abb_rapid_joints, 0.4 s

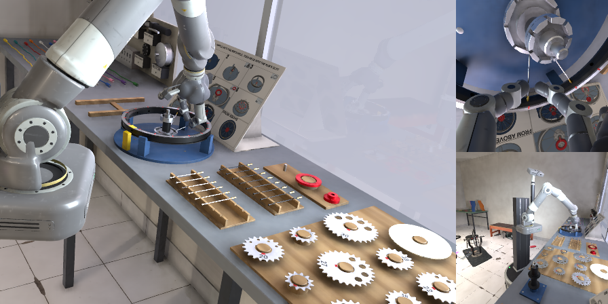R joints -17 32 43 105 -29 33 -60, 413 525 74, 9 42 -90, -51 79 32, 7, tips 0 -16 176, 30 121 160, 0 14 178, -30 121 160. Torso joints 680. Base. Camera 232 -864 552, 21 90 -38, 98 -16 15
MoveAbsJ [-16.8,31.8,43.5,105.4,-29.5,32.7,-60.4], vmax, fine, tool0;
g_MoveTo 7.3;
Set_thumb [0.0,-16.2,176.0];
Set_index [30.3,120.8,160.0];
Set_middle [0.0,14.4,178.4];
Set_ring [-30.3,120.7,160.0];
Set_torso [680.0];
Set_base [0.0,0.0,0.0];

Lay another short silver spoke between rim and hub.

MoveAbsJ [-6.8,24.5,49.9,105.4,-25.4,46.3,-71.2], vmax, fine, tool0;
Set_thumb [0.0,-16.6,176.0];
Set_index [30.3,124.8,157.0];
Set_middle [0.0,14.3,177.7];
Set_ring [-30.3,124.4,156.8];
Set_base [-0.1,0.0,0.0];
